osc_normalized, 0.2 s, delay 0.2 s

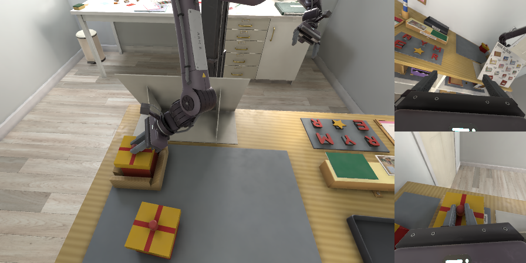R 32 -758 137, -60 -52 -60, -70 71 8, 20. L 350 53 234, 19 -90 -39, -83 -36 43, 110. Base. Camera 412 -973 631, -37 57 -74, 84 54 0

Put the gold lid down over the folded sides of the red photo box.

[0.031, -0.007, -0.036, -0.004, -0.011, 0.002, 0.75, 0.000, 0.000, 0.000, 0.000, 0.000, 0.000, -1.00, 0.000, 0.000, 0.000]
